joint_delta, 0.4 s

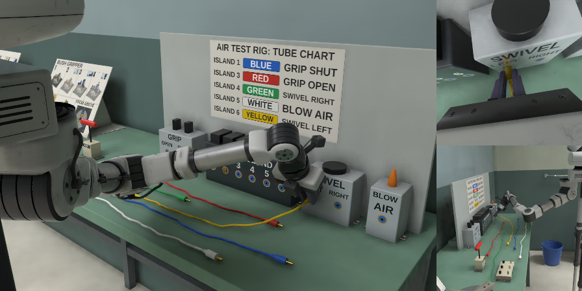R joints -40 68 78 106 142 90 -59, 850 -85 59, 60 5 -80, 6 -100 -1, 13. Torso joints 610. Base. Camera 16 -583 521, 68 66 -33, 69 -72 -1

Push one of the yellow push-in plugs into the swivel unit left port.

R499500501499509493499487 B500500500
